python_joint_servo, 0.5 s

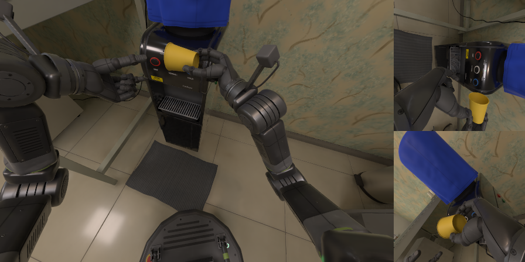R joints 53 21 -24 131 14 -63 110, 595 -57 906, 49 87 -9, 87 -49 1, 46, tips 15 15 125, 24 76 125, 6 76 125, -9 40 62, -22 39 56. L joints 69 24 -17 124 54 -98 152, 580 82 896, 45 -89 -10, -42 -30 85, 56, tips 15 2 125, 15 -95 125, 6 -44 75, -10 -41 66, -21 -39 60. Torso joints 78. Base. Head -8 38. Camera 252 -12 1113, 51 -11 -85, -13 -99 5
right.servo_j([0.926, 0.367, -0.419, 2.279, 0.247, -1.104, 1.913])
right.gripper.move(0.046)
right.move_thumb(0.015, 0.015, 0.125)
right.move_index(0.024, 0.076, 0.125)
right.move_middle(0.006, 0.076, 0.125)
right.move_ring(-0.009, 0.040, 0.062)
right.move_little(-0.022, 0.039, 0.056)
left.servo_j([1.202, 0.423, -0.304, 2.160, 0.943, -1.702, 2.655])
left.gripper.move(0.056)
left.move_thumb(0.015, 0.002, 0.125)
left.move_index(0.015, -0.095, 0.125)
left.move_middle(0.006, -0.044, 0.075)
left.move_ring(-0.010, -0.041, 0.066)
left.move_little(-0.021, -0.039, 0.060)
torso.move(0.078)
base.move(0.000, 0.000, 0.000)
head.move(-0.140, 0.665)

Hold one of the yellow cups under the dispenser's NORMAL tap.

right.servo_j([0.741, 0.208, -0.436, 2.180, 0.046, -0.811, 2.025])
right.gripper.move(0.031)
right.move_thumb(0.015, 0.017, 0.125)
right.move_index(0.024, 0.075, 0.125)
right.move_middle(0.006, 0.075, 0.125)
right.move_ring(-0.010, 0.040, 0.062)
right.move_little(-0.021, 0.039, 0.056)
left.servo_j([1.087, 0.328, -0.266, 2.117, 0.976, -1.612, 2.807])
left.move_thumb(0.015, 0.002, 0.124)
left.move_index(0.015, -0.096, 0.125)
left.move_ring(-0.010, -0.040, 0.066)
left.move_little(-0.021, -0.039, 0.059)
head.move(-0.139, 0.665)
